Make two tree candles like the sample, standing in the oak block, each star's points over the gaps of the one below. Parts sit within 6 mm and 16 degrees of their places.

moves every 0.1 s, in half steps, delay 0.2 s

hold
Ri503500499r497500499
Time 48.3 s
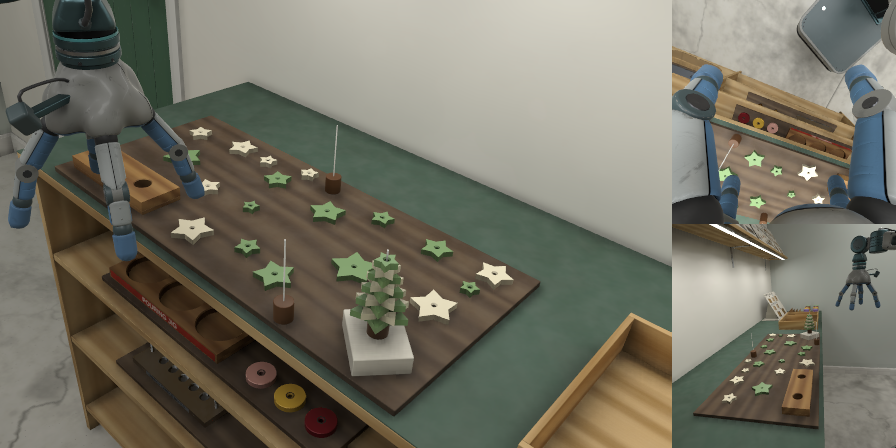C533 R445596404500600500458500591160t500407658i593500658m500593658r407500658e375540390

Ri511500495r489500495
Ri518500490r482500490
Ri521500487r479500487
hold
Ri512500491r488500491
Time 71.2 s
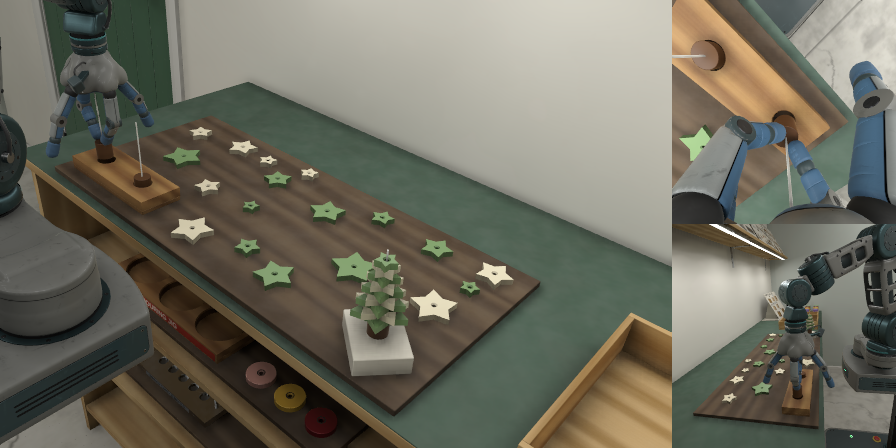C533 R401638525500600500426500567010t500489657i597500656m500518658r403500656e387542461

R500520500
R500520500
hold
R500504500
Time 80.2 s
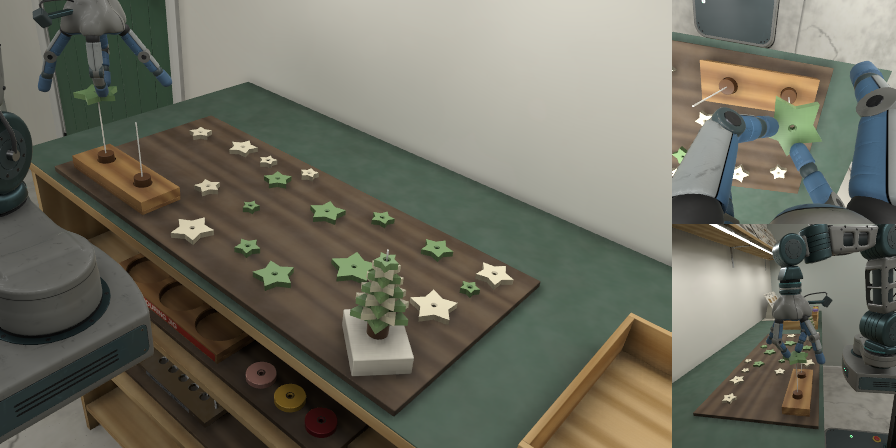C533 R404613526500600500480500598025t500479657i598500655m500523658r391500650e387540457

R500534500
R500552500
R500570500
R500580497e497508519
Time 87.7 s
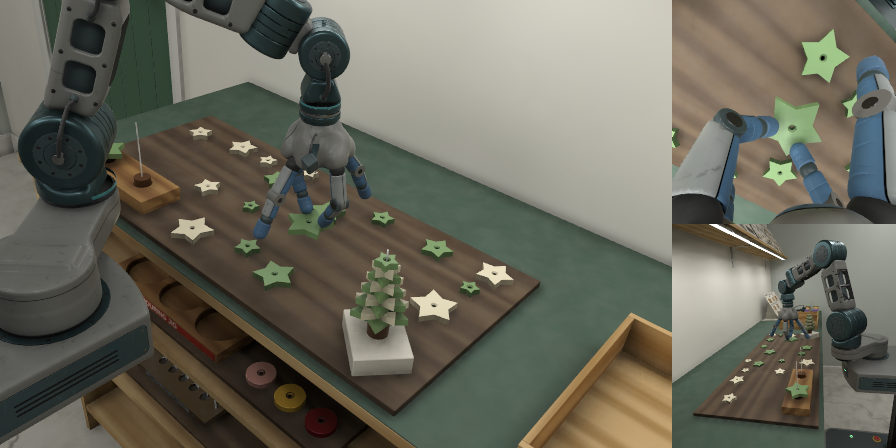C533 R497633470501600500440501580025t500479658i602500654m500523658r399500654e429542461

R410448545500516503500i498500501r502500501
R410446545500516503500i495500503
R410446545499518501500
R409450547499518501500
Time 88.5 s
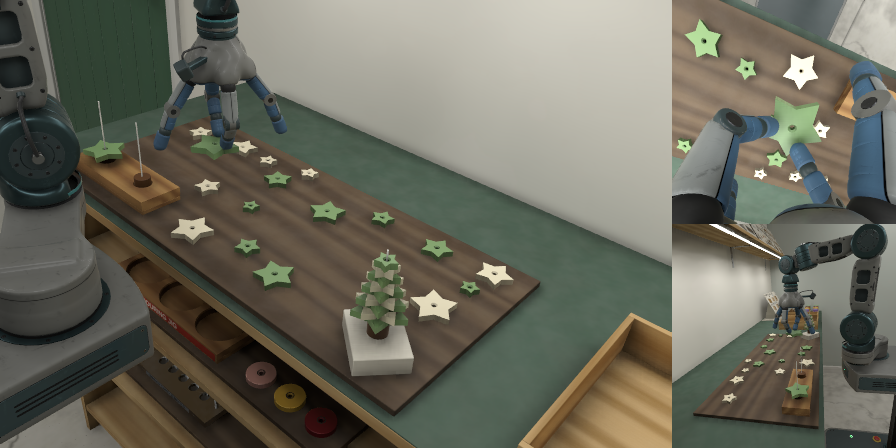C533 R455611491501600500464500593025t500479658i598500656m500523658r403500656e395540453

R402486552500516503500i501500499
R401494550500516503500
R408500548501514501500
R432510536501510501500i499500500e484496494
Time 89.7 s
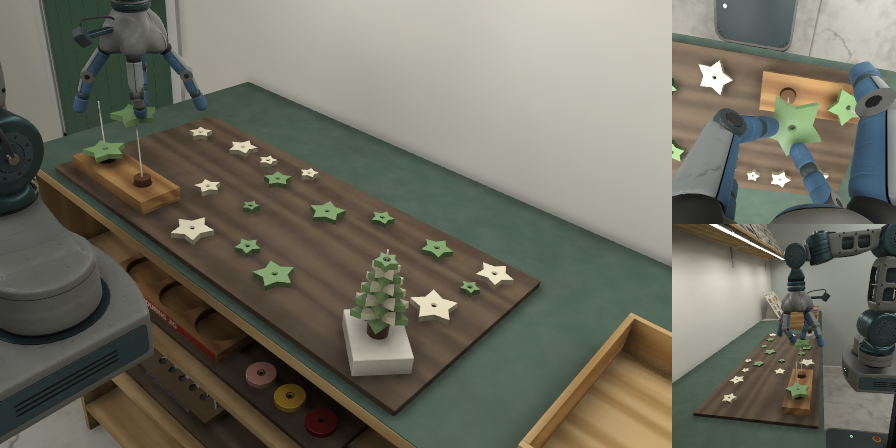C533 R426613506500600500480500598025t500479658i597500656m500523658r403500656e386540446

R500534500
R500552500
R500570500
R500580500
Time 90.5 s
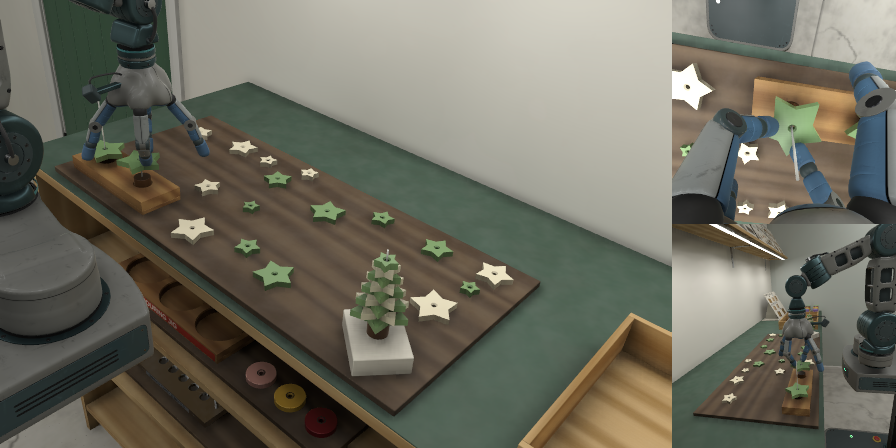C533 R426638506500600500480500598025t500479658i597500656m500523658r403500656e390540453

hold
hold
hold
R500500500t500523487i501500500m500467479
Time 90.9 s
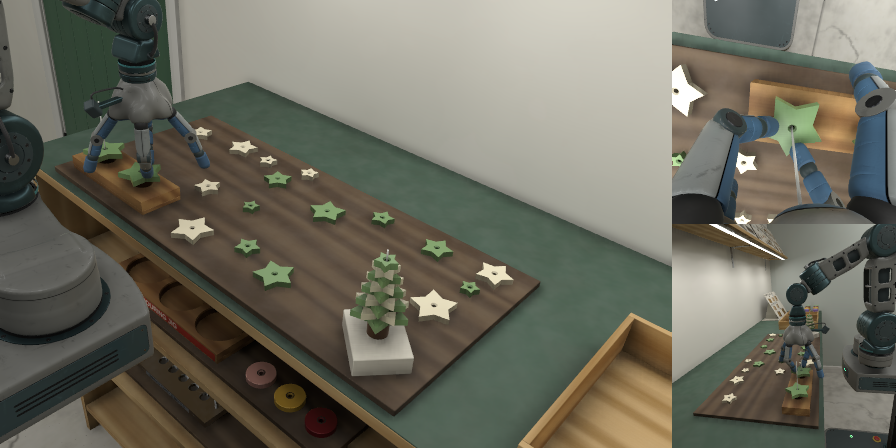C533 R426640506500600500480500598025t500479658i597500656m500523658r403500656e391540453

R500502500t500516491i507500497m500475485r493500497
Rt500502497i518500490m500492495r483500490
R503498500t500493500i520500487m500505499r483500490
R510490495500502500500t500491501i518500487m500507500r486500490
R523482486500504500500t500492501i511500491m500509501r487500490
R548478471500508500500t500496500i507500494m500504501
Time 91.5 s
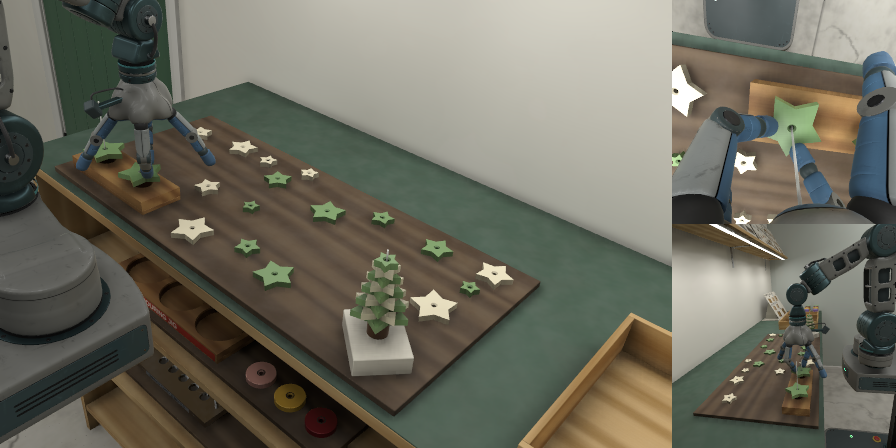C533 R426640506500600500480500598029t500476657i615500646m500523656r387500647e391540453

R572480460500510500500t500499500
R587482452500512500500t500501500
R588482448497514500500r499500499
R589480446499514499500r499500499
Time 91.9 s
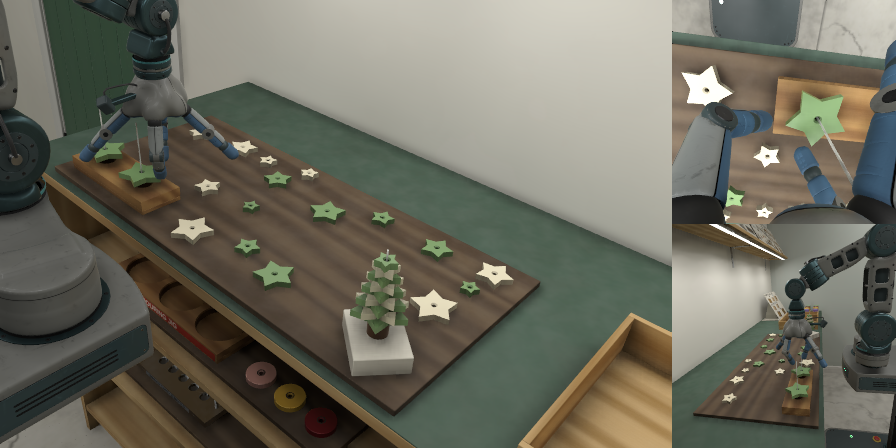C533 R438635499500600501486499599041t500470657i623500639m500530657r377500639e392539453

R591482447500512500500
R594486447500512500500
R591490447499512499500
R591492447499514499500
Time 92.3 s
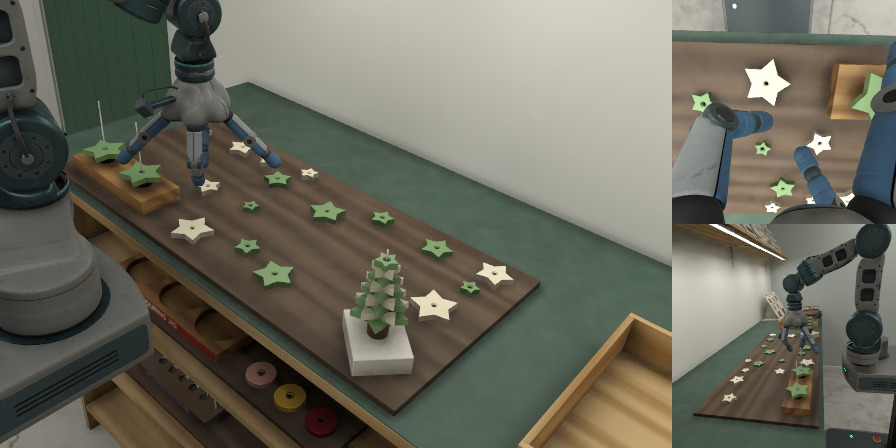C533 R460631486499600501497499600040t500471657i624500638m500530658r376500638e400539456

R591494447499514499500
R592498446500514500500
R592500446500514500500
R592500446499514499500
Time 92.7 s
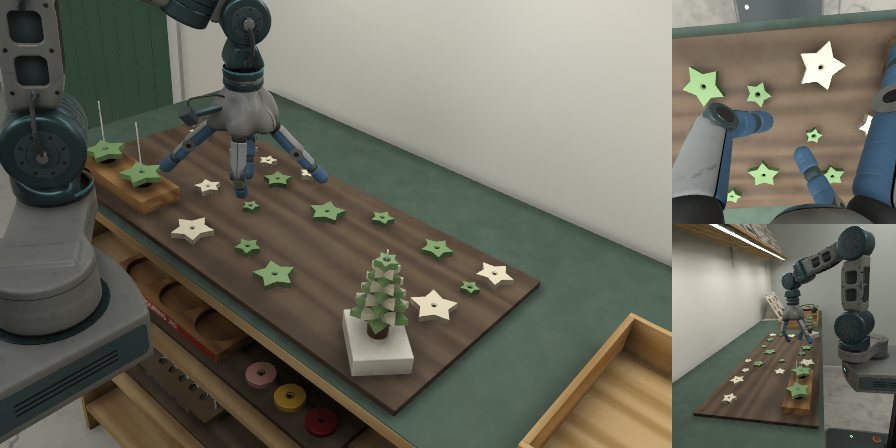C533 R477630476499600500505500600040t500471657i624500638m500530658r376500638e414540460

R591500447499514499500e575512501
R591500447500514497500e576518496
R589500446500514497500
R592500446500514497500
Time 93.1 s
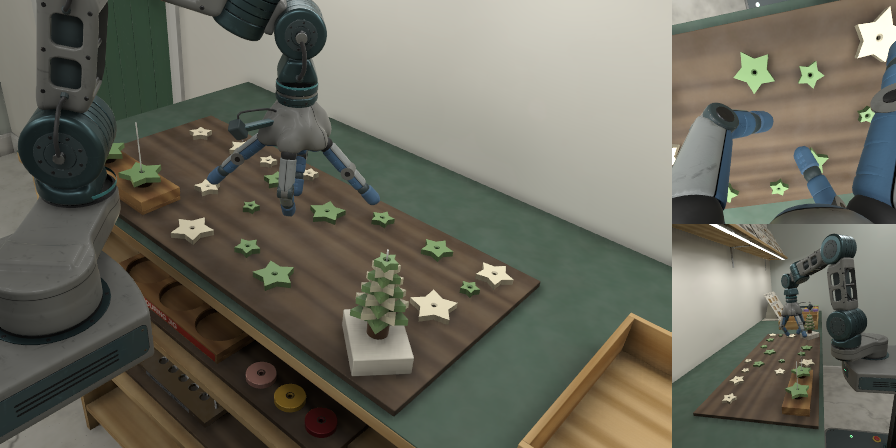C533 R499630463499600500517500599040t500471657i624500638m500530658r376500638e431542460

R594502447500514500500
R591502447500514500500
R592504446500516497500
R589510446500514497500
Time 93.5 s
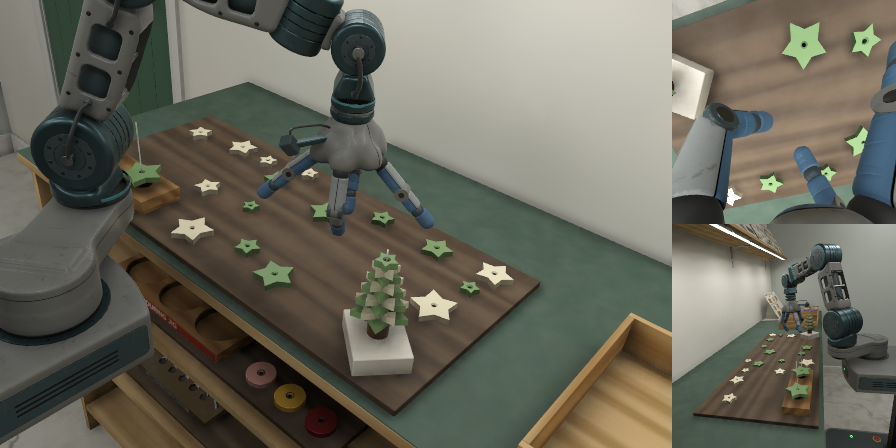C533 R517630453499600500526500597040t500471657i624500638m500530658r376500638e450546456

R589516446500512497500
R590524449501512499500
R584534452501512499500
R567554461500510497500
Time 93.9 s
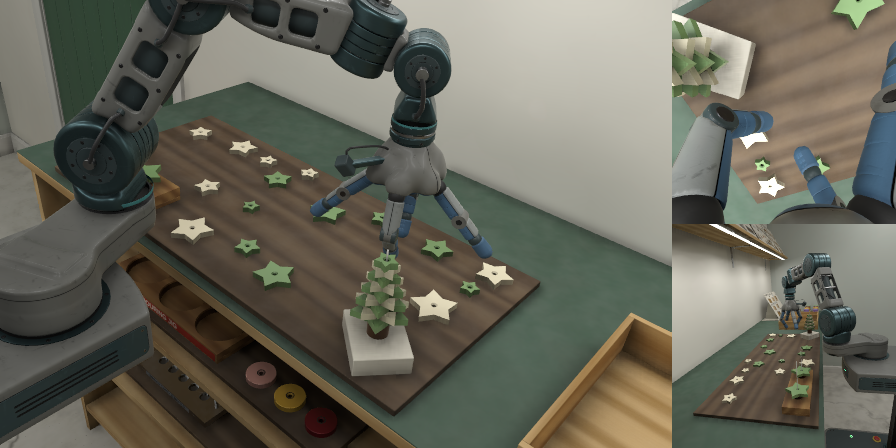C533 R539633440499600500537500593040t500471657i624500638m500529658r376500638e469552450

R545570474500506497500e550542483
R523566486
R508550497
R501526501499500499500
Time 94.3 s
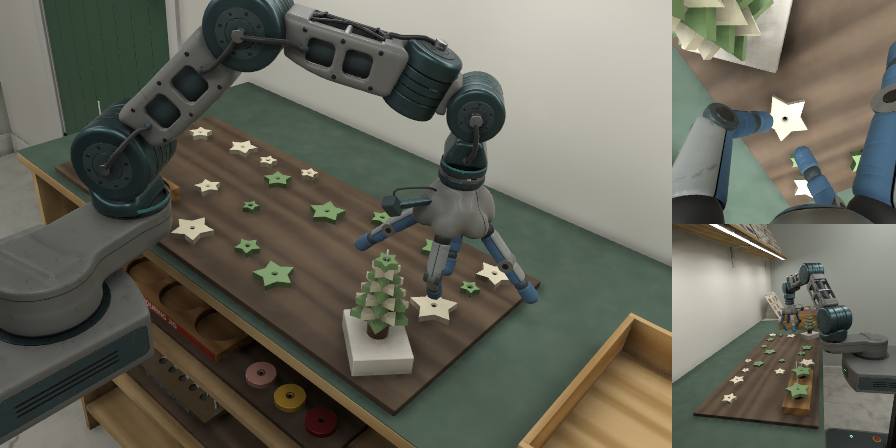C533 R549644434499600500541500591040t500471657i624500638m500529658r376500638e482561445

R499508501
hold
hold
R500504500t500512500m500488500
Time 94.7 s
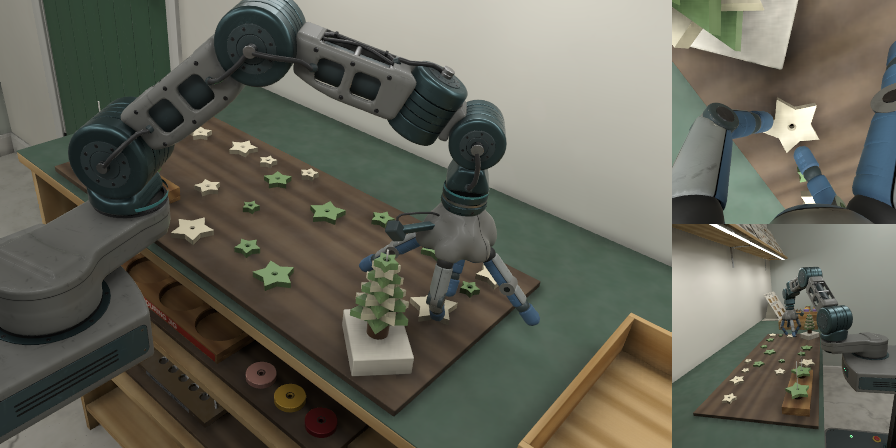C533 R550649434500600500541500591040t500471657i624500638m500529658r376500638e482562445

R500506500
R500506500t500512500m500488500
Rt500506497i499500501m500490496r501500501
Rt500514492i494500505m500478488r504500503
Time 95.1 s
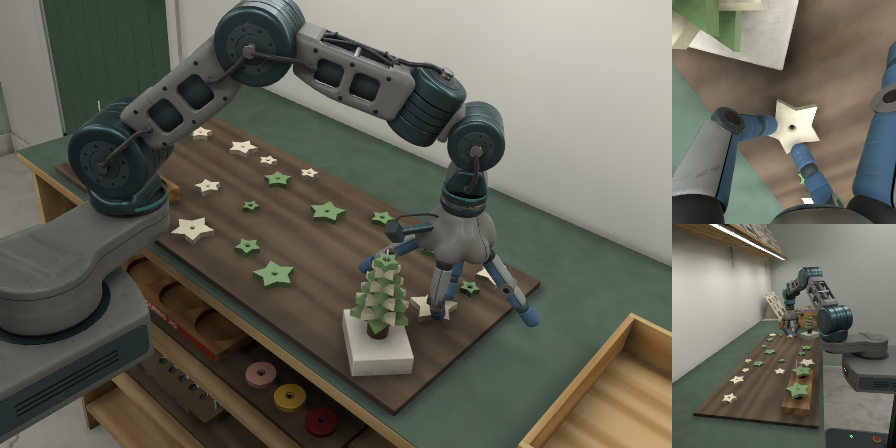C533 R550650434500600500541500591022t500480658i624500638m500521658r376500638e482562445

Rt500521486i493500506m500467478r507500506
Rt500522487i493500505r507500506
Rt500523487i493500505m500467478r507500505
Rt500523487i493500505r507500505
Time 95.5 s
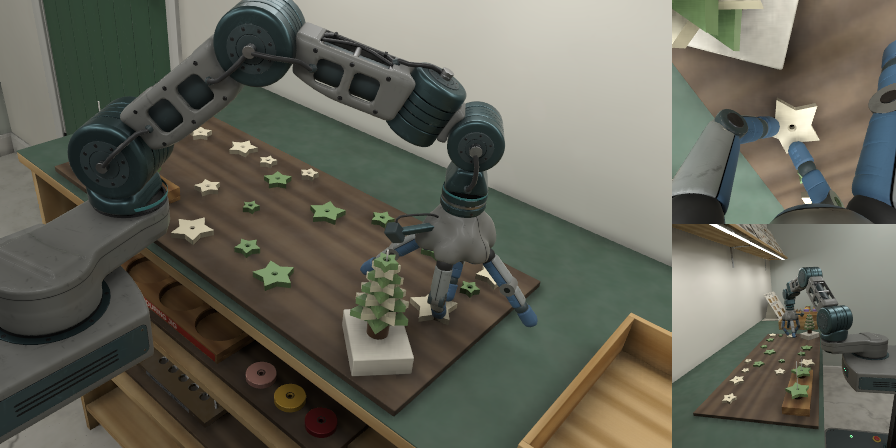C533 R550650434500600500541500591022t500480658i617500644m500521658r382500643e482562445

R500500500i493500505r507500505
R500484500i493500505r507500505
R497462503i493500504r507500505
R486440509500498500500i493500504r507500504
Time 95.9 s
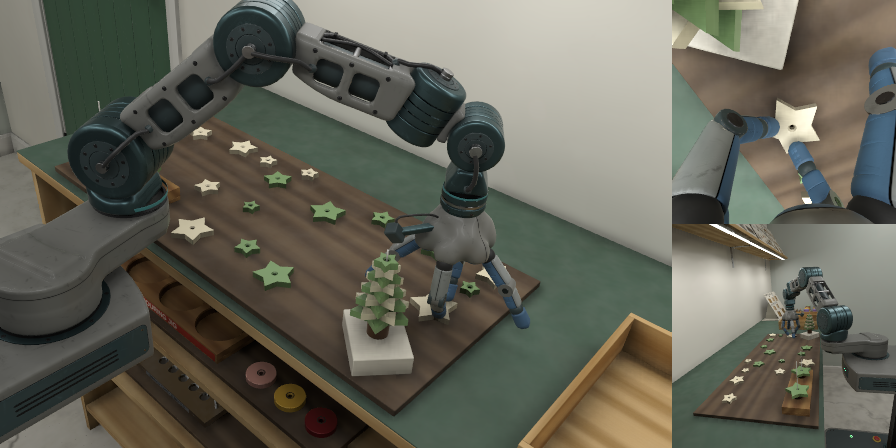C533 R550650434500600500541500591022t500480657i610500649m500521658r389500648e482561445

R471428517500494500500i492500504
R445438531500484500500i493500504
R424456545500476500500i494500503r504500502
R412464552499472501500
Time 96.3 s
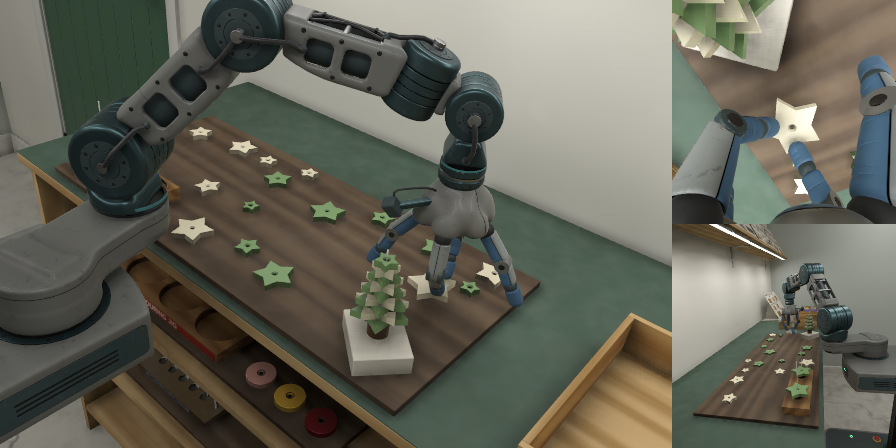C533 R545637436501600500538500592022t500480657i602500654m500521658r397500653e473554448

R408466554500472503500r504500502
R408466554500474503500
R409466553500474503500
R409466555499474501500r502500501
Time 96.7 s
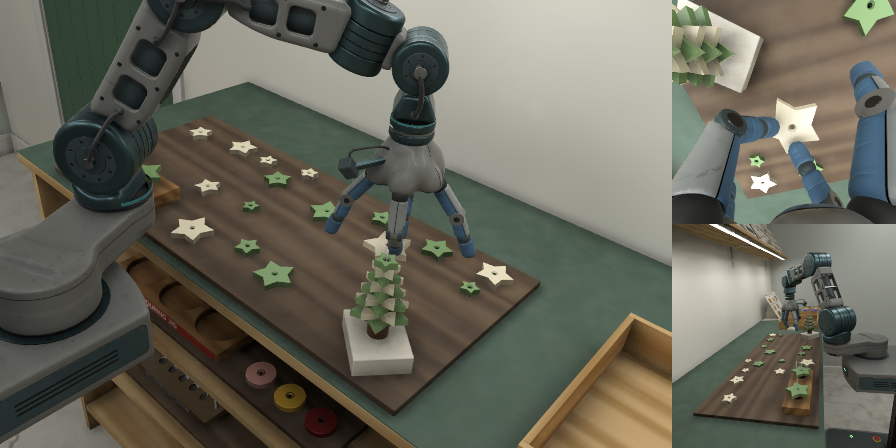C533 R527629447500600500519500598021t500480657i597500656m500521658r400500655e454546455

R408466554500474500500
R408466554501474501500
R408466554500474503500
R411466554500474503500
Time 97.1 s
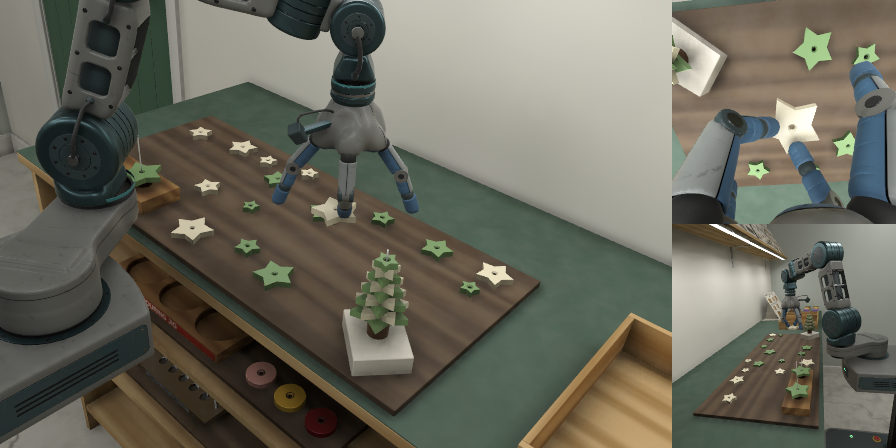C533 R504621461501600500497500600021t500480657i597500656m500521658r402500656e433541459

R409464555500472503500
R409464553499472501500
R409466553499474501500
R409466555500474503500
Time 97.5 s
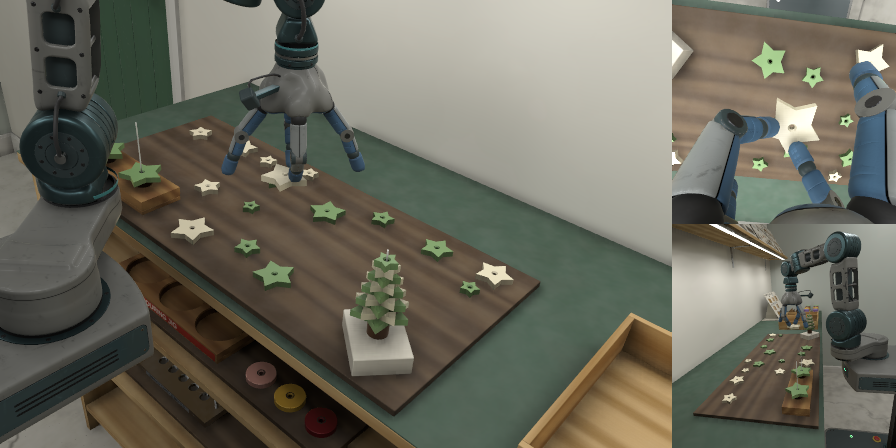C533 R485613472501600500477500597021t500480657i597500656m500521658r402500656e414539459

R409468555500474503500
R411472554501474501500
R411478554501474501500
R409488555500474503500
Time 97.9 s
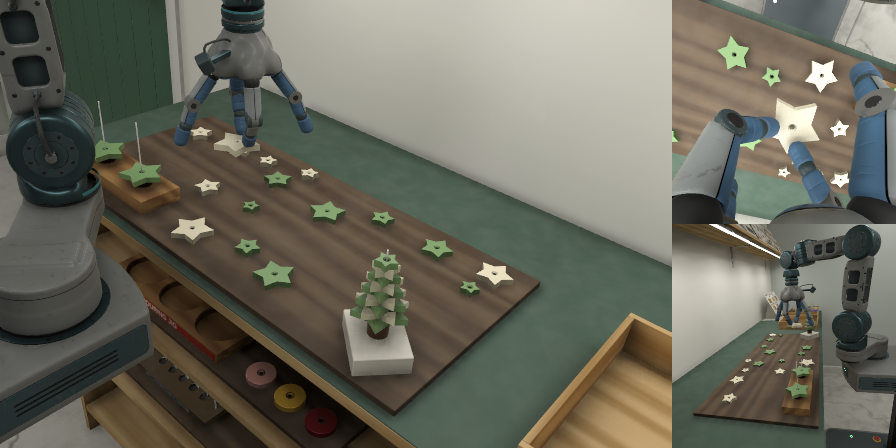C533 R465606484501600500459500591021t500480657i597500656m500521658r402500656e399540455

R408496557499474501500e459500479
R406506556500472500500
R405516554501472501500
R412524552501474501500
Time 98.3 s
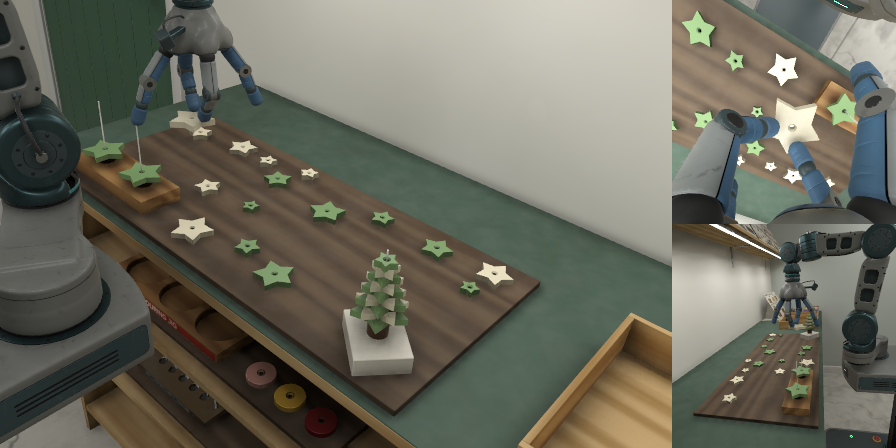C533 R445605496501600500441501581021t500480657i597500656m500521658r402500656e390540450

R419528551501476501500
R433524539501480501500
R456516528501486501500
R479508514
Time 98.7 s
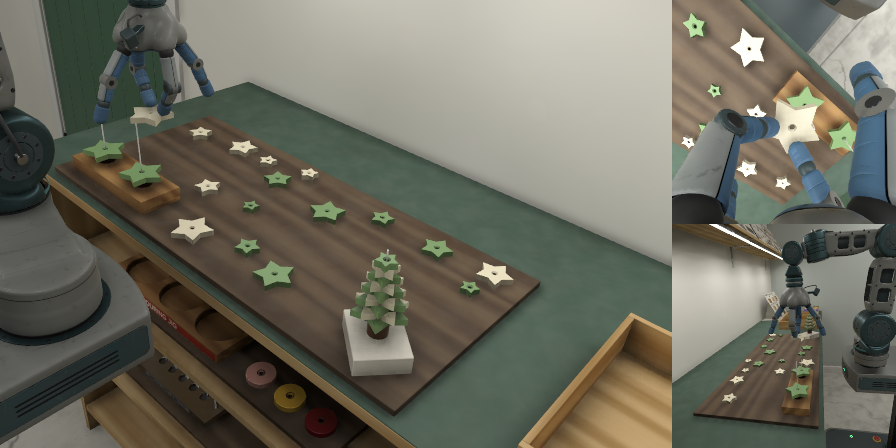C533 R428611506501600500428501569021t500480657i597500656m500521658r402500656e387540447

R493504505
hold
hold
hold
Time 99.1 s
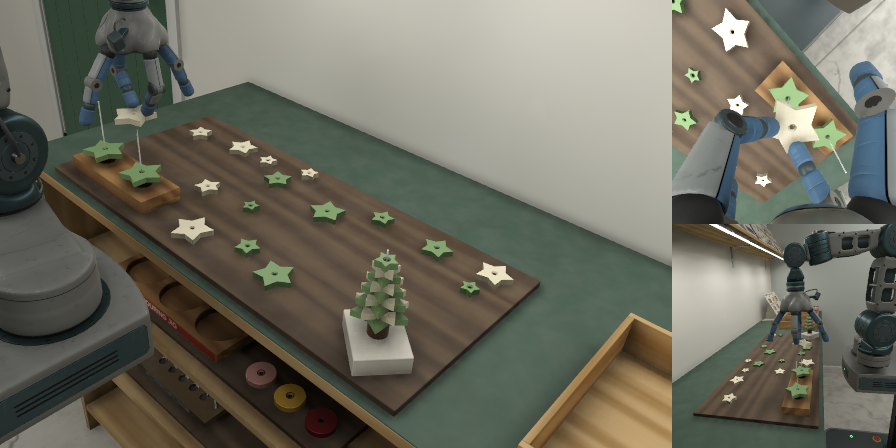C533 R425612508500600500426500567021t500480657i597500656m500521658r402500656e387540447

hold
R501508501
R503518503
R501524501
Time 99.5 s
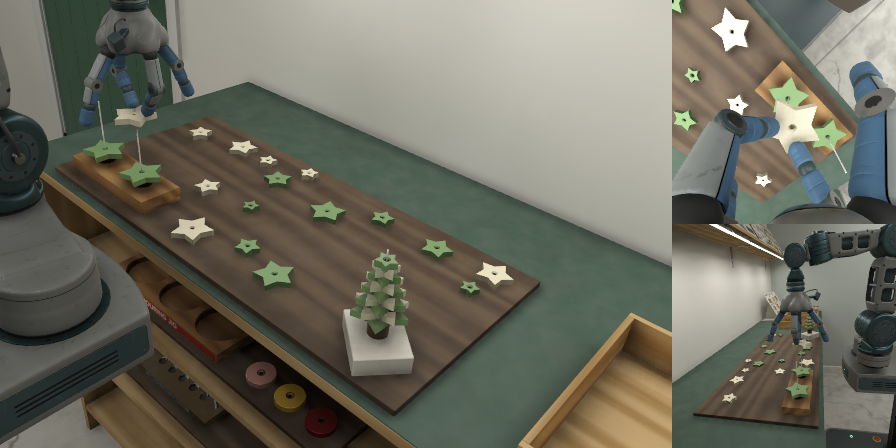C533 R425613508500600500426500568021t500480657i597500656m500521658r402500656e387540447

R500530500
R500546500
R500564500
R500572500
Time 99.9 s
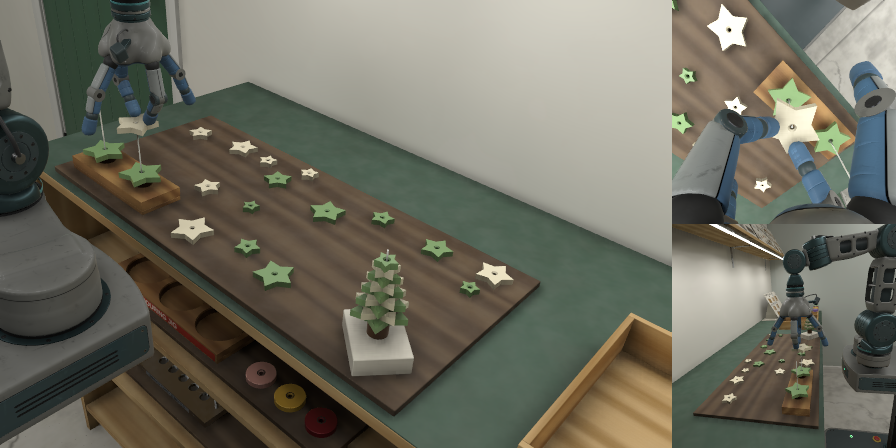C533 R425618508500600500426500568021t500480657i597500656m500521658r402500656e388540448

R499572499
R501558499
R501538499
R500518500
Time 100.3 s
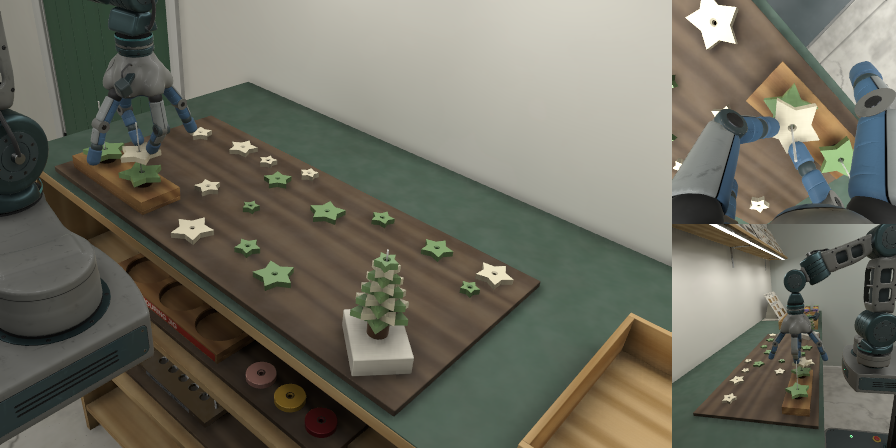C533 R425633508500600500426500568021t500480657i597500656m500521658r402500656e390540452

hold
R500500500
hold
Rt500522487
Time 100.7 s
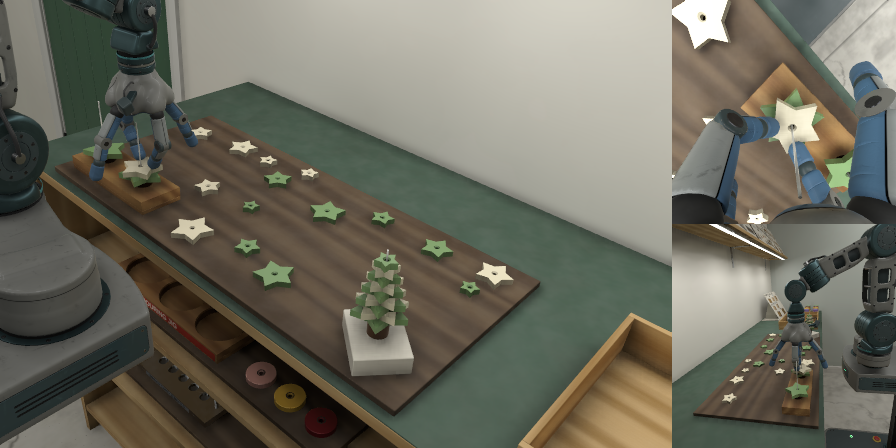C533 R425637508500600500426500568021t500480657i597500656m500521658r402500656e391540453

R500500500t500515491i507500496m500476485r493500496
R500502500t500502497i518500490m500494495r485500491
Rt500491500i518500489m500507499r476500483
R500498500t500490501i518500488m500509500r480500486
R500480500t500490501m500510501r487500490
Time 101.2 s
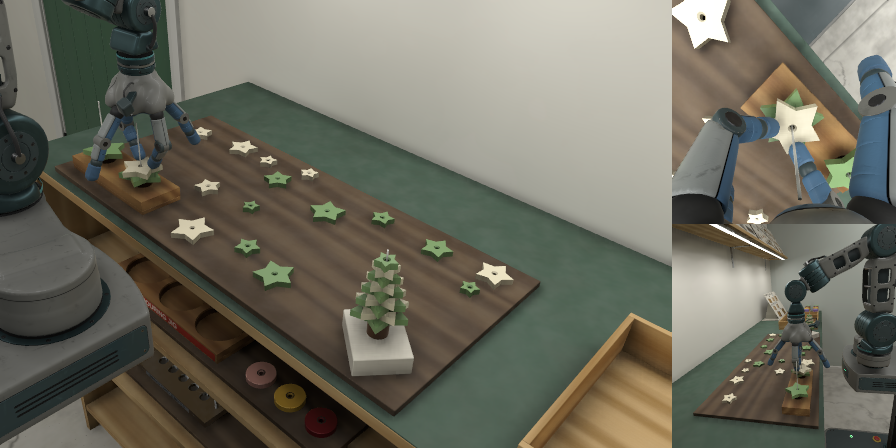C533 R425637508500600500426500568028t500476656i614500647m500523656r385500645e391540453

R501458499t500497501i507500494m500505501
R503430497i505500496m500501500
R505410494
R519406482499504501500
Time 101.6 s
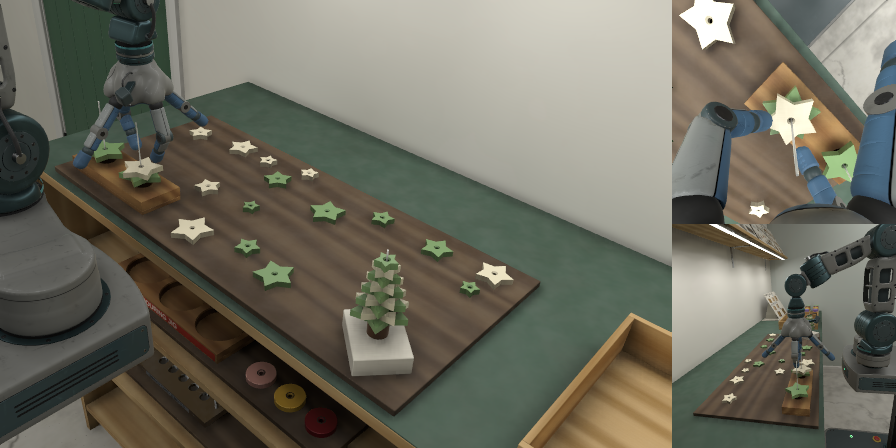C533 R425626508500600501426500568040t500470658i623500639m500530657r376500638e389540450

R534418466499508501500
R550470448499512501500e487500494
R559524438497516500500
R559562438497518500500
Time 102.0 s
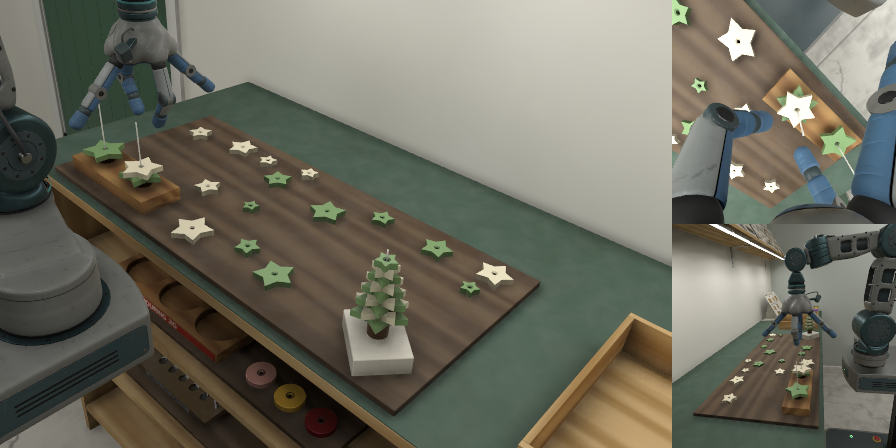C533 R432614501500600501430499571040t500471658i624500638m500530657r376500638e386540446

R557578443499520499500
R551586447499518499500
R547588448499518499500
R546586452499518499500
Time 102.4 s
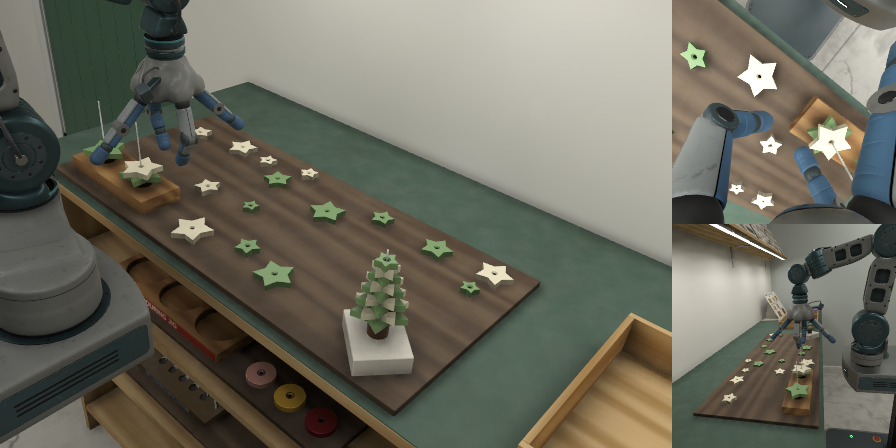C533 R444629489499600500440500580040t500471658i624500638m500530657r376500638e388540450

R542582454499518499500
R528568469
R515550484501504499500
R504526493
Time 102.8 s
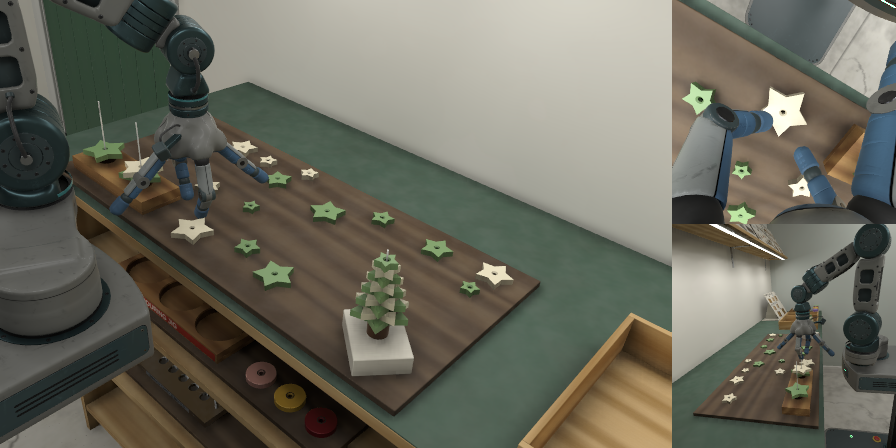C533 R452647480499600500449500586040t500471658i624500638m500530657r376500638e398539456

R501510496
hold
R500500500
Rt500507500m500494500
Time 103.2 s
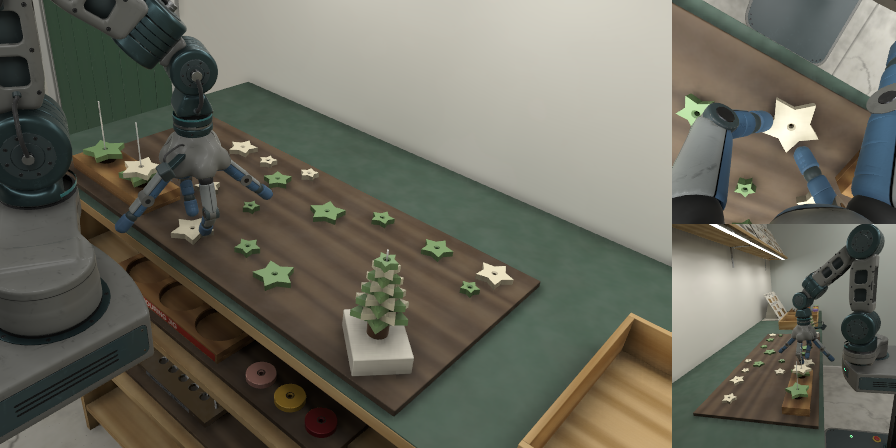C533 R453649479500600500450500586040t500471658i624500638m500530657r376500638e401540457

R500502500t500513500m500488500
R500506500t500513500m500488500
R500506500t500506500m500493500
Rt500502499m500498499
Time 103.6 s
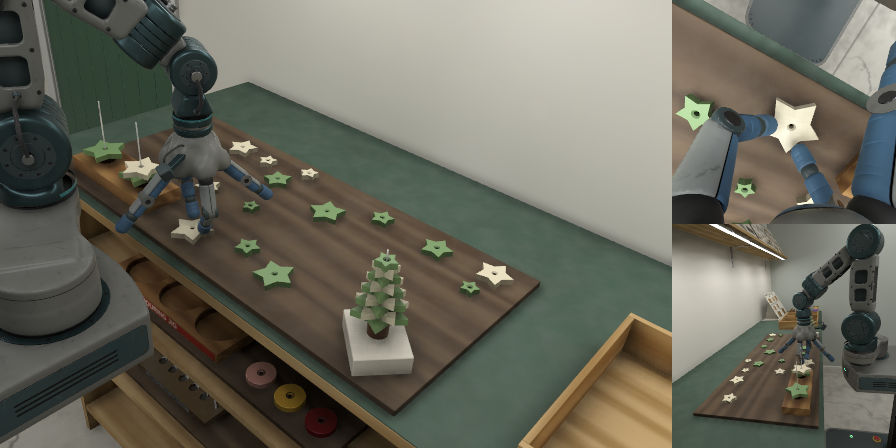C533 R453650479500600500450500586022t500481658i624500638m500522658r376500638e401540457

Rt500510494i498500502m500485492r502500502
Rt500518490i495500504m500474485r505500505
Rt500523486i493500506m500466478r507500506
Rt500524486i493500506r507500506
Ri493500505r507500505
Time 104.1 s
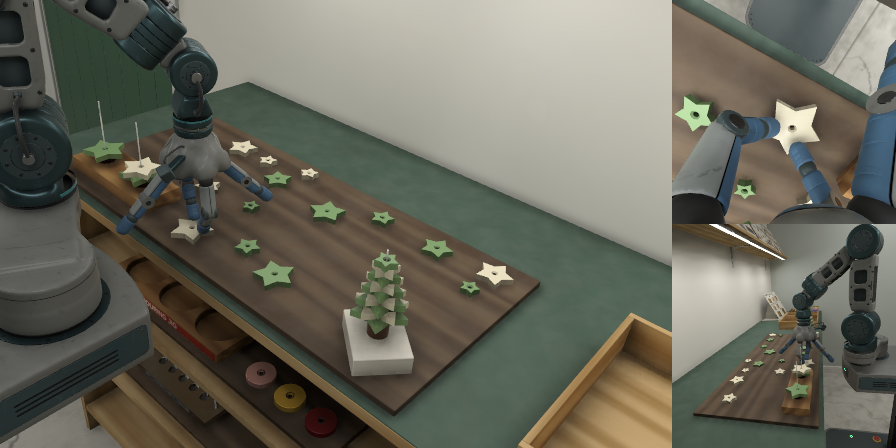C533 R453650479500600500450500586021t500481658i620500642m500522658r380500642e401540457

R500500500i493500505r507500505
R500486500i493500505r507500505
R499466501i493500505r507500505
R495440506i493500505r507500505
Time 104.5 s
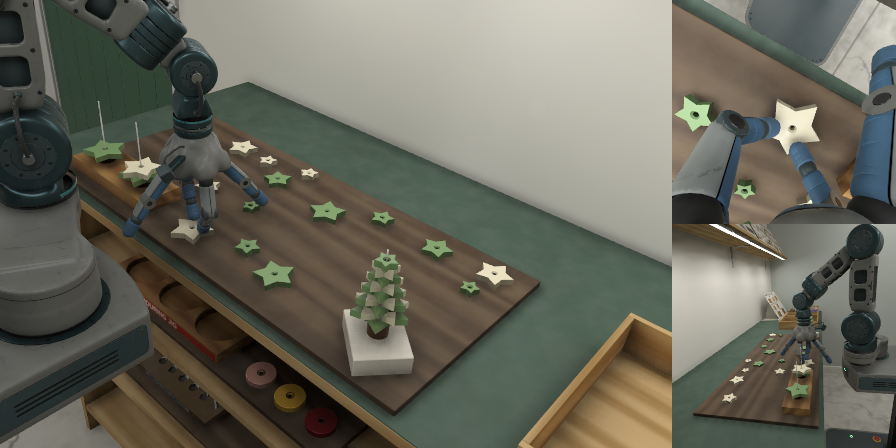C533 R453649479500600500450500586021t500481658i611500648m500522658r388500648e400540456

R486422512
R472420528500496500500
R458424543499490501500i502500499r499500499
R449428551499488501500i503500498r497500498
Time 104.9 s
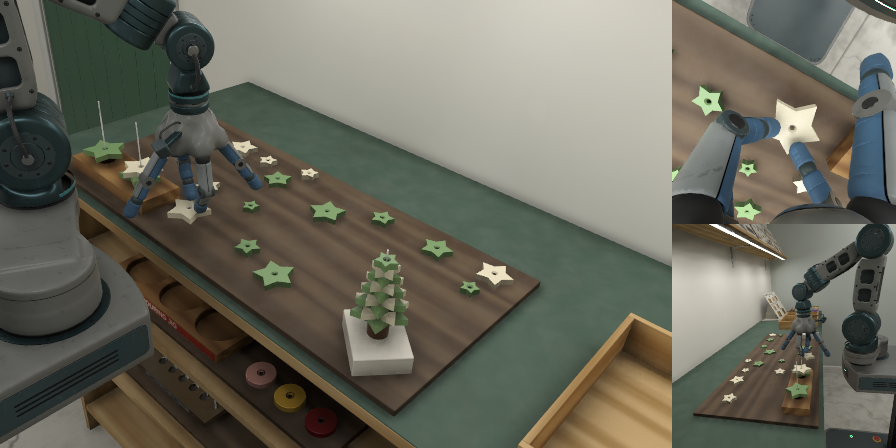C533 R451636481500600500450500586021t500481658i605500653m500522658r394500652e390540452

R447430552500488500500e476496479
R446430554500488500500i503500498r501500501e482496484
R445430552500488503500
R445432555500488503500r501500500
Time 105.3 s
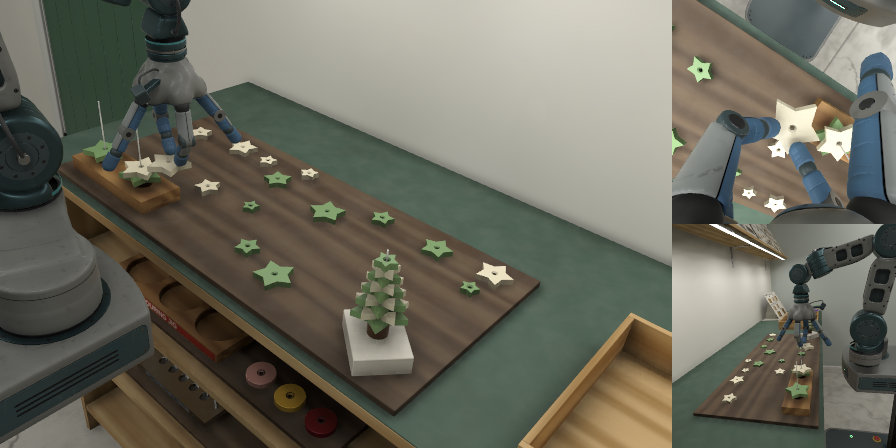C533 R440620492501600500443501582021t500481658i608500651m500522658r392500651e385540446

R445438558501488501500r498500498
R438458563501488501500
R433480568500488500500
R429502573499490501500r505500503
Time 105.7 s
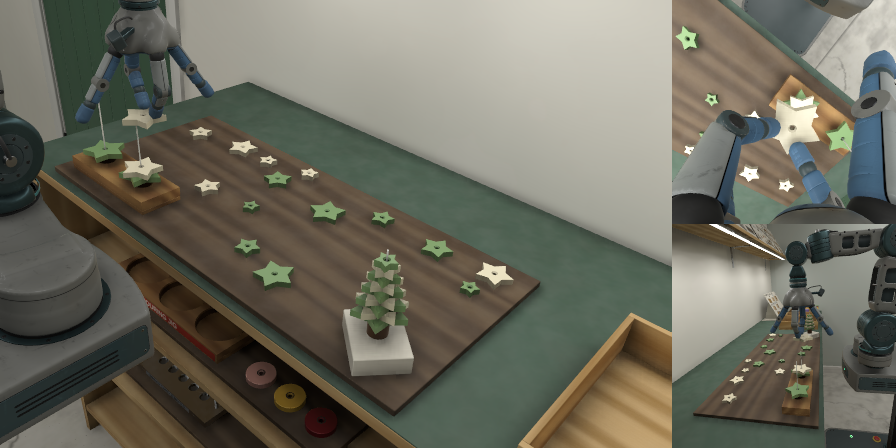C533 R428606504501600500436500577021t500481658i609500650m500522658r393500651e385540446

R427516572500490503500r508500504
R431524567501490501500
R439528561503490500500
R451524548501492501500r504500502
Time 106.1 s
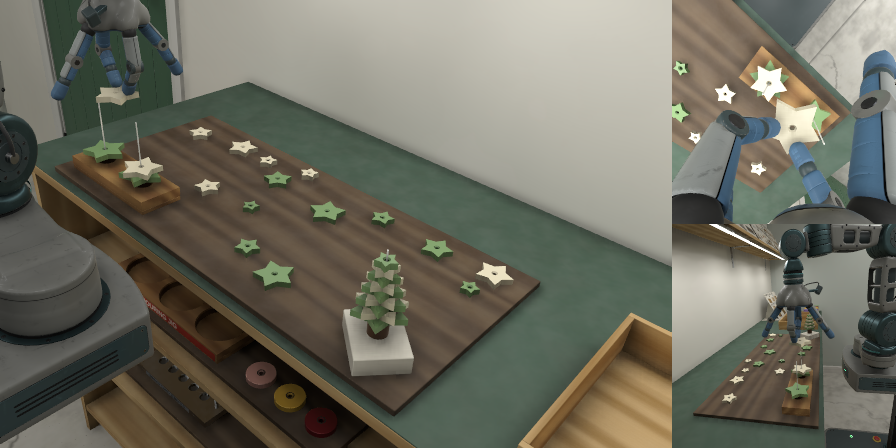C533 R411608520500600499429501571021t500481658i609500650m500522658r399500654e387540453

R466516534501494501500
R484508518
hold
hold
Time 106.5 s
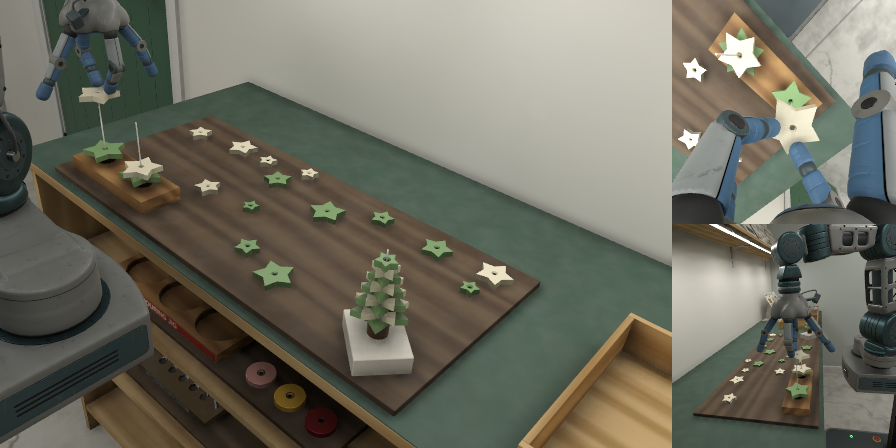C533 R403612528501600499427501568021t500481658i609500650m500522658r402500656e387541458

R503500500501500501500
hold
hold
R501510499
